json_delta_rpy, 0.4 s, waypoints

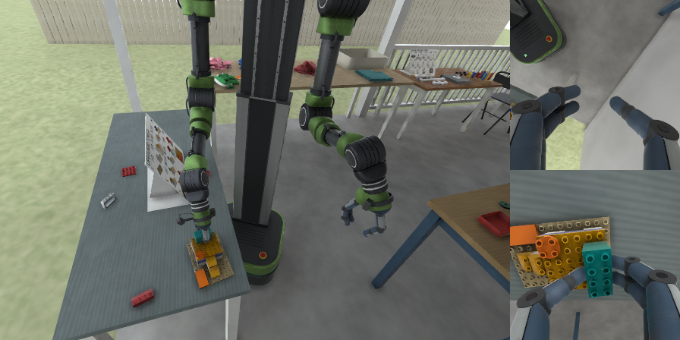R 466 -90 87, -5 -4 -100, -78 -62 6, 25, tips 0 -17 142, 12 25 146, -12 25 146. L 459 402 313, 0 0 -100, 57 82 0, 38, tips 0 28 146, 12 -26 146, -12 -27 147. Base. Camera 968 157 879, -75 -12 -65, -22 97 8

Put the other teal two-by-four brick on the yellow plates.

{"right": {"position": {"x": -0.5, "y": 0.1, "z": 7.2}, "rotation": {"roll": 0.2, "pitch": -0.1, "yaw": 0.0}, "grip": 0.23, "thumb": {"thumb_x": 0.0, "thumb_y": -2.8, "thumb_z": 0.4}, "index": {"index_x": 0.0, "index_y": 2.2, "index_z": 0.3}, "middle": {"middle_x": 0.0, "middle_y": 2.2, "middle_z": 0.3}}, "left": {"position": {"x": 0.1, "y": -0.1, "z": 0.1}, "grip": 0.29, "thumb": {"thumb_x": 0.0, "thumb_y": -0.4, "thumb_z": -0.3}, "index": {"index_x": 0.0, "index_y": 0.6, "index_z": -0.1}, "middle": {"middle_x": 0.0, "middle_y": 0.5, "middle_z": -0.5}}, "base": {"forward": 0.1, "left": -0.1, "turn_left": 0.0}}
